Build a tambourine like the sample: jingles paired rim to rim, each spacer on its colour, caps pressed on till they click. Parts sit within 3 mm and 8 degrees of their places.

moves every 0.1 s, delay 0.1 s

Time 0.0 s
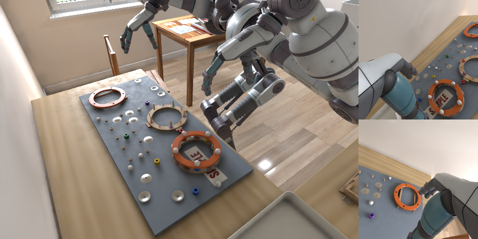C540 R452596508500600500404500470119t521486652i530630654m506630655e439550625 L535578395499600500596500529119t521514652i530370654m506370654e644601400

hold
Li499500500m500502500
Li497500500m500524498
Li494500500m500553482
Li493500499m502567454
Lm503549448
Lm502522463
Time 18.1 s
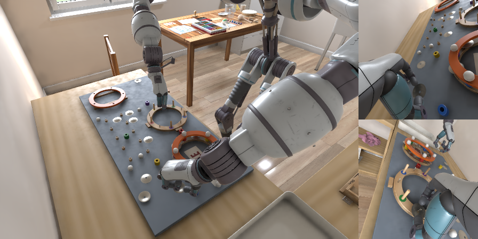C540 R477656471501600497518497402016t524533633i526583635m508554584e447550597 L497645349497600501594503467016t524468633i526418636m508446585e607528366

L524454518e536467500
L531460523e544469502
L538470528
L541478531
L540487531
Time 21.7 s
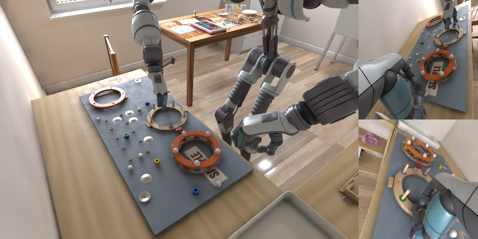C540 R477656471501600497518497402016t524533633i526583635m508554584e447550597 L552617363497600501596503473016t524467633i526418636m508446585e676516378

L508503502500499499500
L506502502
L505503503e508511504
L505503504e507510505
L505504504e505505504
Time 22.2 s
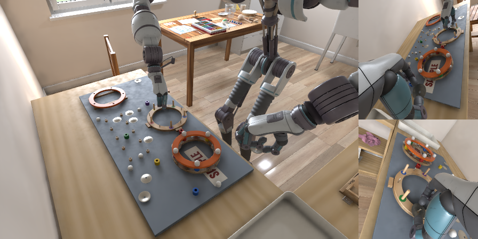C540 R477656471501600497518497402016t524533633i526583635m508554584e447550597 L556619364498600500597502474016t524468634i526418635m508446585e682523380

L504503504e503503503
L503504504e503506503
L502503504e503503502
L503503505e499495501
L503502504e497484499
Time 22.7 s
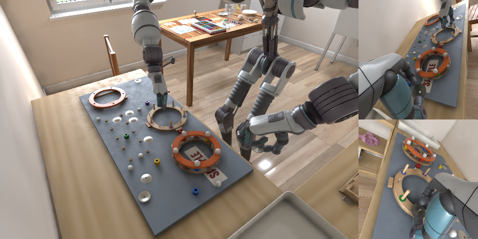C540 R477656471500600497518497402016t524533633i526583635m508554584e447550597 L557620366498600500597502474016t524468634i526418635m508446585e685526381

L501501502500501500500e492477497
L499501502e489474496
L498505506501501500500e490483496
L498505509e501507500
L498507511500502501500e511533503
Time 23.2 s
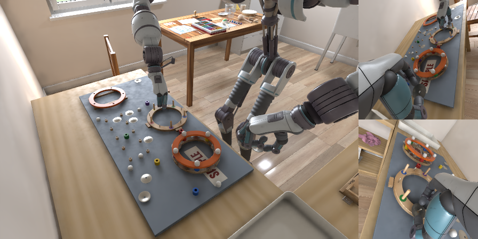C540 R477656471500600497518497402016t524533633i526583635m508554584e447550597 L558622368498600501596502473016t524468634i526418635m508446585e680516380

L496508513e515548505
L493504512500502500500e512548506
L492506513500502500500e506546505
L490506514500503500500e502541504
L488504515500503500500e499536503
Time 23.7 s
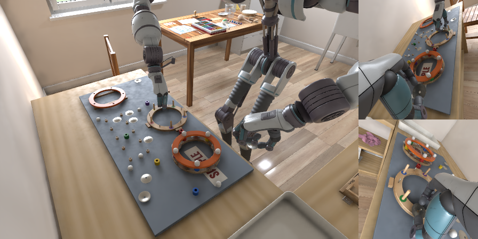C540 R477656471501600497518497402016t524533633i526583635m508554584e447550597 L555625374497600501595503470016t524468634i526418635m508446585e686537382

L488504516500503500500e494535502
L487505516500503500500e492532501
L485503516500504500500e490529500
L483503517500504500500e486528499
L481501517500504500500e485528499
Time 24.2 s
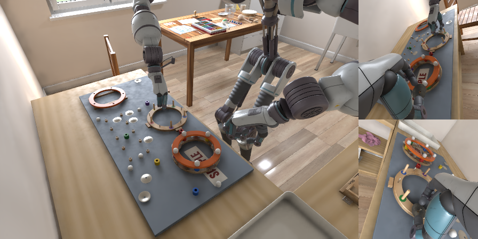C540 R477656471500600497518497402016t524533633i526583635m508554584e447550597 L549627382497600501594503465016t524468634i526418635m508446585e683554383

L481501518500504500500e484527499
L481500518500504500500e482526499
L481499517500504500500e481522498
L481498517500505500500e481521498
L481497516500505500500e480518497
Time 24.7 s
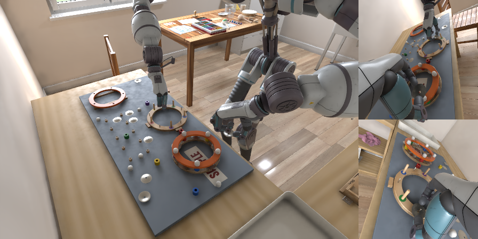C540 R477656471500600497518497402016t524533633i526583635m508554584e447550597 L539627391498600501591503458016t524468634i526418635m508446585e675567383

L481496516500504500500e480517498
L482496515500504500500e480515498
L483496515500504500500e480513498
L484496514500504500500e481512497
L484495513500503500500e481511498
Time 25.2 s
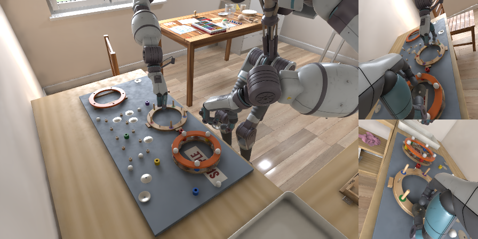C540 R477656471500600497518497402016t524533633i526583635m508554584e447550597 L530626399498600501587502451016t524468634i526418635m508446585e664576381

L485495512500503500500e482509498
L486495511500503501500e484507498
L489497510500503500500t500497499i500504499e485507498
L489496509501503500500e486506499
L490495508e488504499
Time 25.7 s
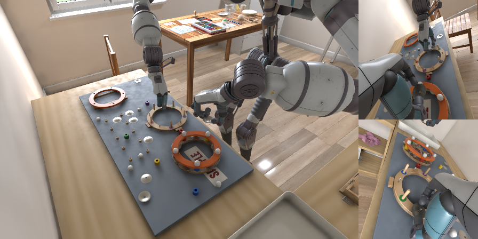C540 R477656471501600497518497402016t524533633i526583635m508554584e447550597 L522624405498600501584502446016t524468634i526418635m508446585e655581380

L492496507500502500500
L494499506
L495497504
L497498502
L498499501500501500500
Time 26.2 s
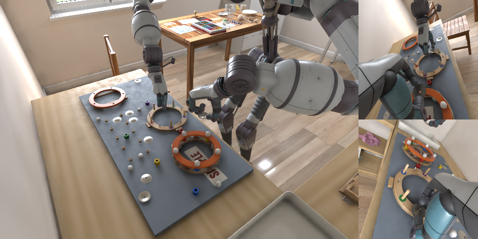C540 R477656471500600497518497402016t524533633i526583635m508554584e447550597 L518622409498600501583502444016t524468634i526418635m508446585e650583380

hold
hold
hold
Rt500502500 L499495502
Rt500501500i500499500 L497491506500499500500
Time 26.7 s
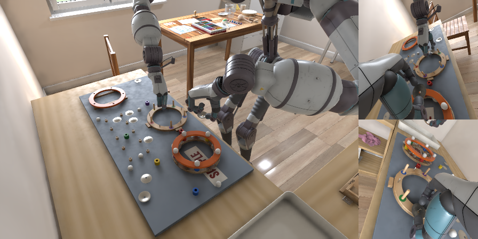C540 R477656471500600497518497402016t524533633i526583635m508554584e447550597 L518621409498600501582502443016t524468634i526418635m508446585e649583380

R500500500500499500500t500499500i500501500 L489492516
R500499500 L481498527500499500500
R499494500t500498500i500502500 L475505536500498500500
R499487503 L472512540500497500500
R497480513t500496500i499504500m500500504 L472520540
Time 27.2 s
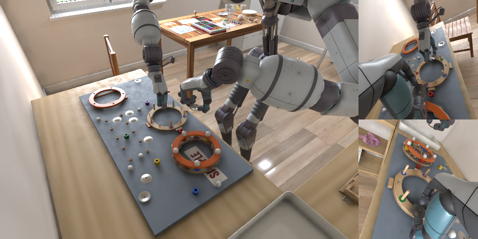C540 R477654471500600497519497402018t524531633i526585635m508554584e447549597 L510621421498600502584502445016t524468634i526418635m508446585e640588381

R495478526t500499500i500502500m500500506e505480528 L475527538500498501500
R492483541t500497500i499504500m500500506e509478540 L481537531500497501500
R491489549t500498500m500500504e514481547 L485543524499497501500
R491495551m500500503e517487548 L491546515499498501500
R491497545500501500500e518489543 L495542509500498501500
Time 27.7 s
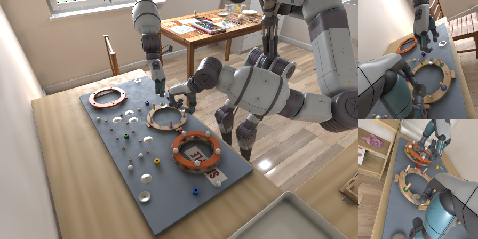C540 R473646489500600497519497402024t524527633i525589635m508554591e451541613 L498638437498600501586502449016t524468634i526418635m508446585e628602388

R494501534501501499500 L499534503
R495499521 L500521500
R498500510 L500512499
hold
hold
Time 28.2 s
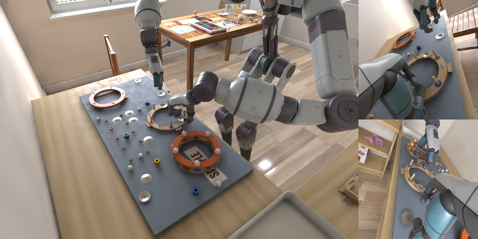C540 R471646502501600497518497402025t524527633i525590635m508554593e457537628 L498650438498600502587503450016t524468634i526418635m508446585e629608393

hold
R502508501 L500501499
R503516501 L499503499
R503525501 L499504499
R501528501 L499504499
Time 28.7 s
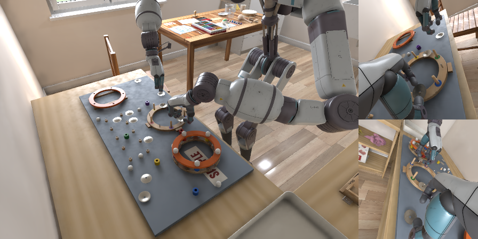C540 R471650502501600497518497402025t524527633i525590635m508554593e457539627 L497651438498600502587503450016t524468634i526418635m508446585e629608393

R501525501 L500505500
R501517501 L500505500
R501510500 L500505500
R500507500t500502500i500498500 L500506500
R500504500t500505500i500495500 L500508501
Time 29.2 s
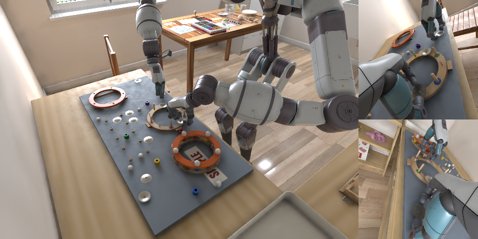C540 R472660502501600497518497402024t524527633i525589635m508554593e456544624 L497654438498600502587503451016t524468634i526418635m508446585e629609394

L500507500
L500505500
Ri500495500
hold
Rt500502500
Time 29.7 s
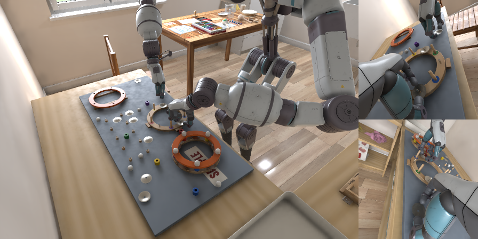C540 R472660502501600497518497402018t524531633i525586635m508554593e456544623 L497656438497600502587503450016t524468634i526418635m508446585e629609394

Rt500498500i500500501
Rt501500500i500498500m500500499
Rt501501499i501497499m500500496 Lt500498499i500503499
R499502502i500496499 Lt500499500i500501500
Rt500502500m500500496 L500500500500499500500t500501500i500499500
R500501501m500500496
L500499500500499500500t500501500i500499500
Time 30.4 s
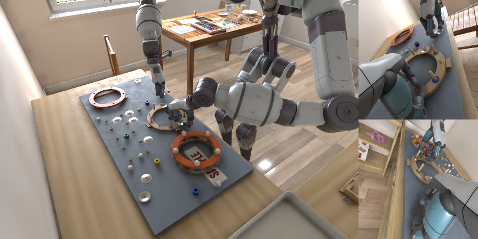C540 R472660502501600497518497402017t524532632i525584634m508554588e456544623 L497656438498600502587503451016t524468634i526418635m508446585e629609394

R500498501m500500497e499496499 L499493500t500502500i500498500
R500494501 L499486498t500504500i499495500m500500503
R499490500t500503500i500497500 L497475491i499495500m500500505
R500486497t500503499i500497500 L494469481t500500499i500498500m500500506
R501479486 L489472467t500501500i500497500m500500505
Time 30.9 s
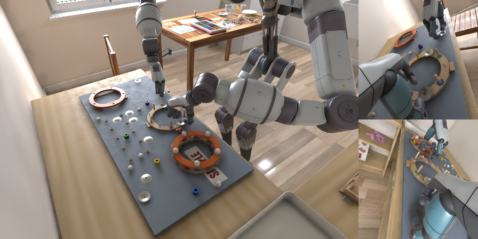C540 R472657502501600497518497402016t524532633i526583635m508554584e456543624 L497649435497600501587503452023t524472634i525413635m508446588e629608393

R501475473t500504499 L485483455
R501478459i501496499 L482492447t500502500m500500502
R502485451e483500459 L482498446500500500500
R502490446e482502451 L482501446
R502493446e484503450 L482500446
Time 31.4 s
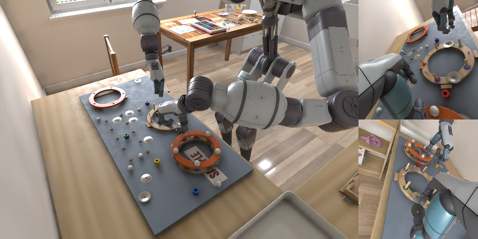C540 R473647485501600498518498402016t524533633i526583635m508554584e451541613 L489642412497600502587503451025t524473633i525410635m508446593e624601387

R502496446e487506449 L483499446
R502498447e490507450 L483500446499500500500
R502499446e492507449 L482500446
R503501446e494507449 L482500447
R503501446e497507449 L483500446
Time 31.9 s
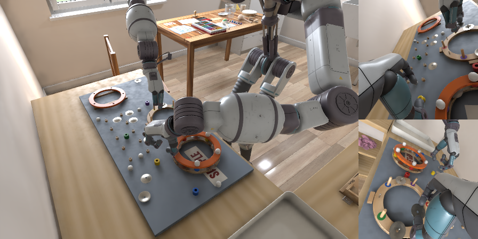C540 R474645457501600498518498402016t524533633i526582635m508554584e444543587 L480642384498600502587503451025t524473633i525410635m508446593e614597385

R502501447499500501500e499507451 L482499446
R502504452e501508455 L483499446499500500500
R502509460e503510462 L483501448
R500511475 L483501451
R499512489 L485504458
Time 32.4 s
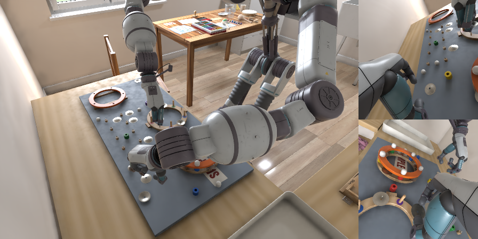C540 R475648432501600498518498402016t524533633i526582635m508554584e444547561 L471642356497600503587503451025t524473633i525410635m508446593e597591384

R500510500 L491510474
R500503501 L496511487
L499508496
hold
hold
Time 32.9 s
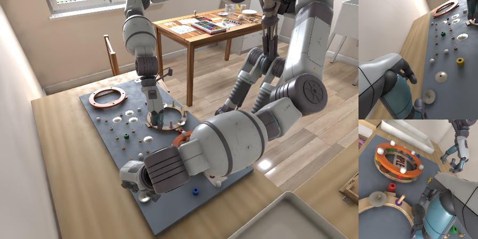C540 R475650431501600497518497402016t524533633i526582635m508554584e445549559 L468646346497600502587503451025t524473633i525410635m508446593e585587386

hold
R500501501 L501508502
R500502502 L501515504
R500504502 L501525505
R500504501t501504499 L500527503
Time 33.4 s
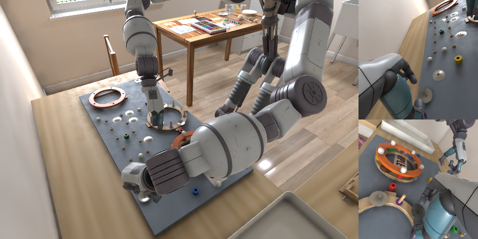C540 R475651432500600497518497402016t524533633i526582635m508554584e445549559 L468650348498600501587503451025t524473633i525410635m508446593e586588387

R500504500 L501525501
R500505500 L501518500
R500506500 L500511500
R501507500 L500507501t500498500i500502500
R501507500 L500503500t500495500i500505500
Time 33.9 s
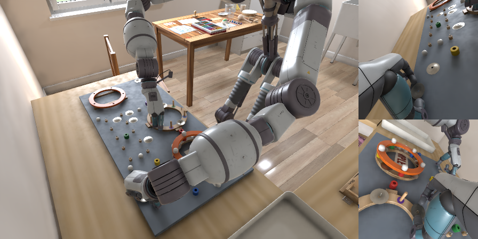C540 R475654432500600497518497402015t524533634i526582635m508554584e445551559 L468660348497600502587503451025t524474633i525411635m508446593e584592390

R500507500
R499505500 Li501505500
Lt500497500i501505500
Li501505500
Lt500497500i499500500
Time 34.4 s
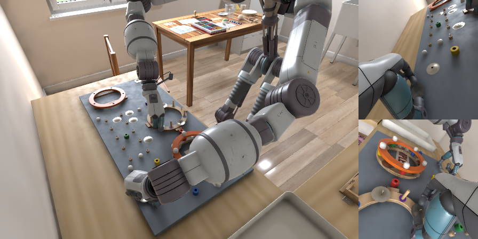C540 R476656432500600497518497402015t524533634i526582635m508554584e446553558 L468660348497600501587503451019t524470633i526416635m508446593e584592390

Lt500500499i500501500
Lt500498499i500503499m500500497
Rt501503499i500497499 Lm500501496
Rt500501500i500499500 Lt500497499
R500500499500501500500t500499500i500501500 L500501500i500504499m500500496
L500498500e502497496
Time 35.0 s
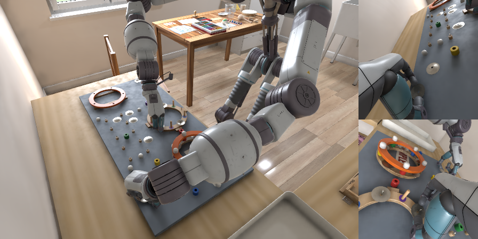C540 R475656432500600497518497402016t524533634i526583635m508554584e446553558 L468660348497600501587503451017t524469633i526416635m508447589e584592390

R500499500500501500500t500499500i500502500 L500494500
R499493500t500498500 L500489500t500498500m500499497
R499486502t500496500i500504500m500500501e498489504 L499483502
R495478513500501500500i499505500m500500504e496482515 L499474510
R490475527500502500500t500500499i500501500m500500506 L499468520t500498499i500504499
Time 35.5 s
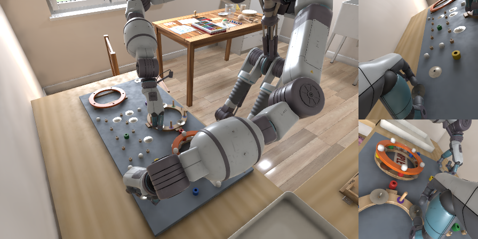C540 R475652432500600497517497401021t524529634i526586635m508554585e445552559 L468654349498600501587503451016t524468633i526418635m508445584e585590388

R484479541t500498500i499503500m500500506 L499471535
R481486549500502500500m500500504 L497479547
R479494553501502499500e501486552 L496489554
R478498554501502499500t500499500m500500501e503486551 L496496555
R478499553501502499500m500500501e506487551 L496500555
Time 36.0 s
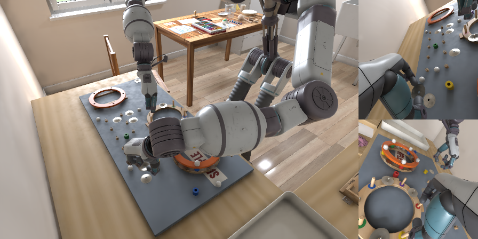C540 R466644455500600497513497401025t524527634i525590636m508554592e444544582 L466643370498600500587502451016t524467633i526418635m508445584e595592386

R480501553501502500500e509492552 L497502555
R478498552500502500500e511490550 L496499556
R479500554501503499500e513490548 L497500556
R479501554501503499500e515491547 L496501556501501500500
R479500553501502500500 L495499555
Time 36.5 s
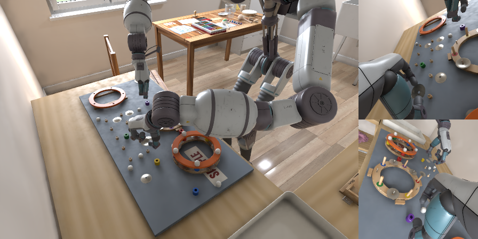C540 R455644482500600497508497400025t524527633i525590636m508554593e449539608 L465643398498600501587502451016t524467633i526418635m508445584e599599389

R479501553501502500500 L496501556
R478500553 L496500556
R479501554500502500500e523497543 L497500556e493509510
R479501554500503500500 L497501556
R479500553 L496499555
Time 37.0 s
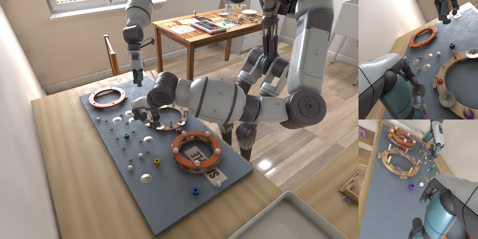C540 R444644509499600497505497400025t524527633i525590636m508554593e460537632 L463643427498600501587502451016t524467633i526418635m508445584e596604394

R479501553501502499500 L496502554
R480500549501502499500 L496508547
R482501544501502499500 L498516537
R487505531501502500500 L499519521
R493507518 L499515508
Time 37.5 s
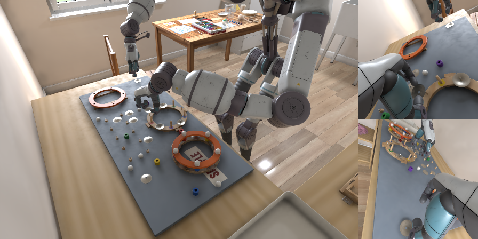C540 R434644534500600497501497400025t524527633i525590636m508554593e473537650 L461647450498600501587502451016t524467633i526418635m508445584e590611402

R497505507 L500510501
hold
hold
hold
R501508501 L500500501
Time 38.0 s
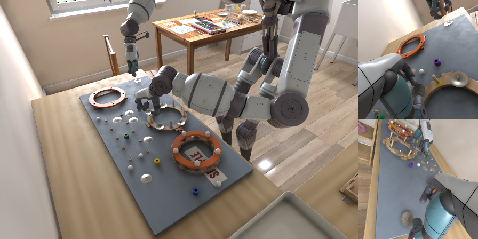C540 R433646537500600498500498400025t524527633i525590636m508554593e474537652 L461651451498600501587503451016t524467633i526418635m508445584e591612403

R502516502 L500501502
R503525503e494503493 L500503502
R502528502e492503491 L500504501
R500524501 L500504500
R501518501 L501505500
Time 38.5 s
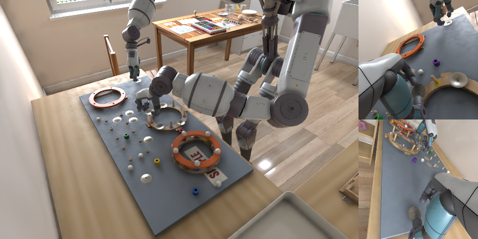C540 R433656538500600498500498400025t524527633i525590636m508554593e472539649 L461652452498600501587503451016t524467633i526418635m508445584e591613404

R500510500 L500504500
R500507500t500502500i500498500 L500506500
Rt500505500i501495500 L500508500
L500508500
Ri501495500
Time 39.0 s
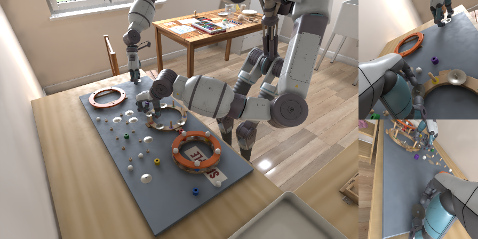C540 R433660538500600497500497400022t524529633i525588635m508554593e471540647 L461655452498600501587503451016t524467633i526418635m508445584e591614405

Rt500502500i501495500
Ri500495500 L500500500
Rt500502500i500499500
Rt500498500i500499500
Rt500501499i500497499m500500498
Rm500499496 Li500503499
R500502502 Lt500499500i500501500
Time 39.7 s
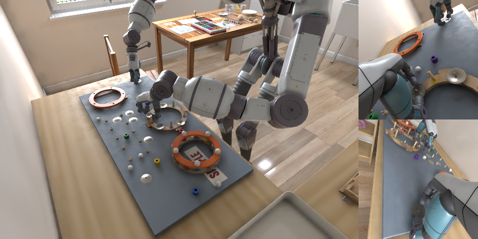C540 R433660538500600497500497400018t524532633i525585635m508554592e471540647 L461656452498600501587503451016t524467633i526418635m508445584e591614405

R500501502t500502500i500496500m500500496 Lt500501500i500499500
Rm500500497 L499500500500501500500
Rm500500497 L499498500t500502500i500499500
R500498501m500501497 L500493500500501500500i500498500
R500495501 L500485498500502500500t500503500i499496500
